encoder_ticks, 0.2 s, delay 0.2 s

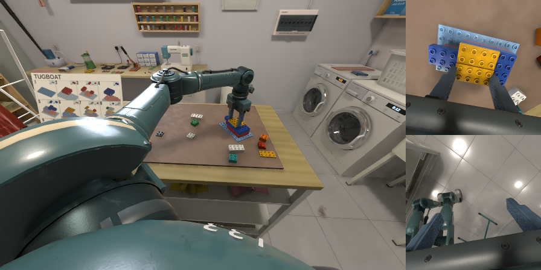R joints 28 105 -8 119 -68 101 -153, 301 -413 229, 0 0 -100, 0 -100 0, 110. L joints 90 41 -93 61 91 -88 3, 584 334 76, -1 0 -100, -30 -95 0, 57. Torso joints 402. Base. Head 45 41. Camera 89 59 458, 53 53 -66, 71 -71 0
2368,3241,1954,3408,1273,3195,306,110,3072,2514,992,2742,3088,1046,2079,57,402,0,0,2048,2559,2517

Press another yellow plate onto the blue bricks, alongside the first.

2350,3235,1970,3406,1269,3197,309,110,3065,2508,971,2730,3097,1070,2072,47,403,0,0,2048,2559,2517
